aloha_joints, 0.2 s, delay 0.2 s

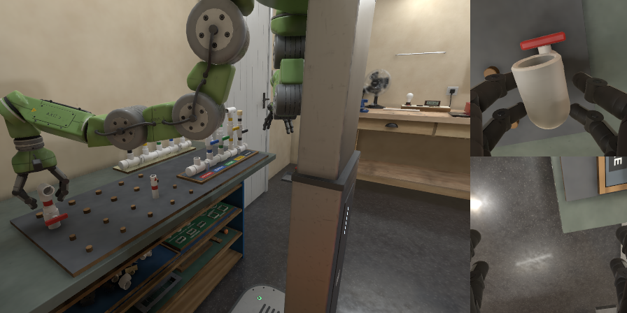R joints 62 -24 87 53 112 157 59, 263 -542 155, 0 -1 -100, 99 -16 0, 126, tips 18 -74 147, 18 74 147, -18 74 147, -18 -74 147. L joints 25 18 50 36 49 -132 -81, 558 415 98, -1 -1 -100, 26 97 -1, 44, tips 18 30 147, 18 -30 147, -18 -29 146, -18 29 147. Torso joints 715. Base. Camera -234 632 417, 52 -79 -31, -84 -54 -2
[0.430, 0.314, 0.868, 0.636, 0.849, -2.307, -1.412, 0.35, 0.018, 0.030, 0.147, 0.018, -0.030, 0.147, -0.018, -0.029, 0.146, -0.018, 0.029, 0.147, 1.086, -0.411, 1.514, 0.932, 1.949, 2.748, 1.028, 1.00, 0.018, -0.074, 0.147, 0.018, 0.074, 0.147, -0.018, 0.074, 0.147, -0.018, -0.074, 0.147, 0.715, 0.000, 0.000, 0.000]

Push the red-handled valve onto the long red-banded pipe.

[0.429, 0.303, 0.873, 0.649, 0.846, -2.304, -1.421, 0.32, 0.018, 0.027, 0.147, 0.018, -0.027, 0.147, -0.018, -0.027, 0.146, -0.018, 0.027, 0.147, 1.085, -0.411, 1.514, 0.932, 1.949, 2.747, 1.028, 1.00, 0.018, -0.074, 0.147, 0.018, 0.074, 0.147, -0.018, 0.074, 0.147, -0.018, -0.074, 0.147, 0.715, 0.000, 0.000, 0.000]
